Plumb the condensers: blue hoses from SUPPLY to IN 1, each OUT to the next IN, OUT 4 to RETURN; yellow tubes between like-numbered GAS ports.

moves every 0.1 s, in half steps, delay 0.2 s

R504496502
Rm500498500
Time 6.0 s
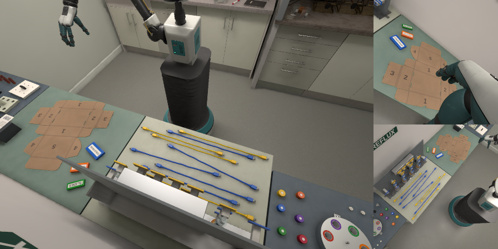C555 R357610471500600500461500408096t515488623i521606624m504606625r487607622l472604602e406570562

Ri498500500m500481499r500489501l500498501
Ri496500500m500456485r500458494l502476507
Ri495500500m502445462r502437467l506446496
Rm502460457r503451448l507440468
Ri498500500m502484470l505463455
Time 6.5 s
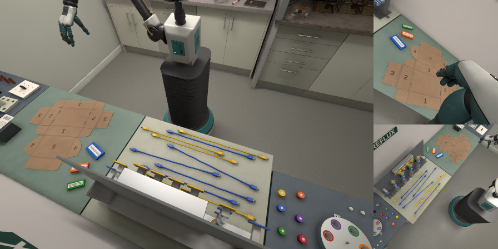C555 R357610471500600500461500408091t515488623i519605624m504583622r487589622l472597606e406570563

Rm501496488l501490465
Rm500499494l500500486
Rm500500495r500500495l500501494
R504490502
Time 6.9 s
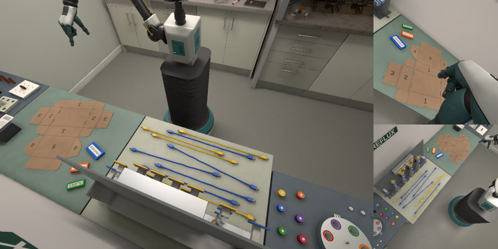C555 R357610471500600500461500408071t515488623i515605624m506544579r490540571l479538566e406570563

R504476502e498484504
R505458504499500502500e499464506
R505442504e503450503
R505444502e503450497
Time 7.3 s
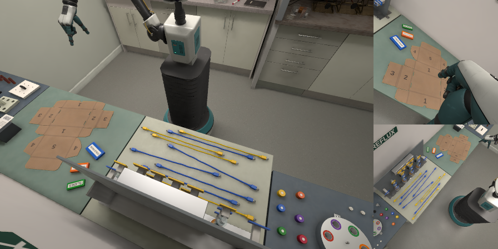C555 R357608471500600500461500408072t515488623i515606624m506544574r490540566l479539560e407569562

R503452499e499454497
R502456501498500499500e496458505
R504450506e497460512
R507450510497500501500e497462516
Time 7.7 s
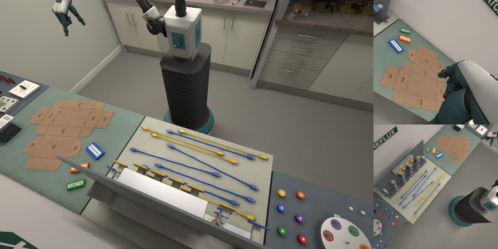C555 R357596472499600500461499408072t515488623i515606624m506544574r490540566l479539560e409558562

R508462508e494468519
hold
hold
R501502498500500500500
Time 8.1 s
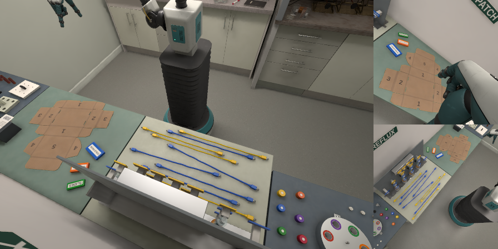C555 R358587474499600498461498408072t515488623i515606624m506544574r490540566l479539560e409549565

hold
hold
B500500501
B502503506
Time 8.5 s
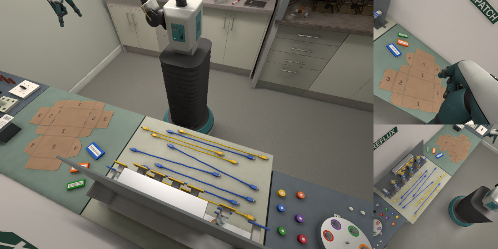C555 R358587473499600498461498408072t515488623i515606624m506544574r490540566l479539560e408548565

B505507515
B509512525
B512516534
B515520543
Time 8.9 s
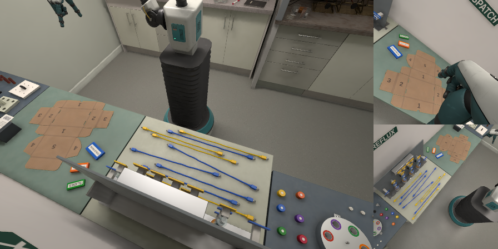C555 R360587471499600497463497407072t515488623i515606624m506544574r490540566l479539560e409548562

B517524551
B520528559
B521530564
B523534571
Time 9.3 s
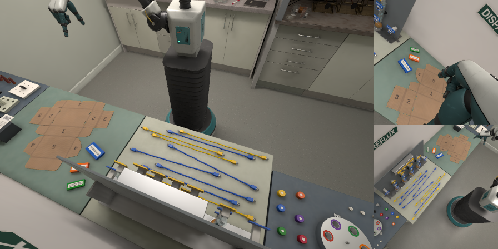C555 R374587445500600497475497403072t515488623i515606624m506544574r490540566l479539560e412548543

B524536575
B526538579
B526538580
B526540583
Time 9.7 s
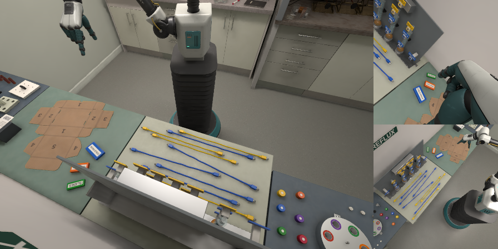C555 R405587408500600497495498400072t515488623i515606624m506544574r490540566l479539560e422548512

B526539581
B526539581
B525537578
B524536575
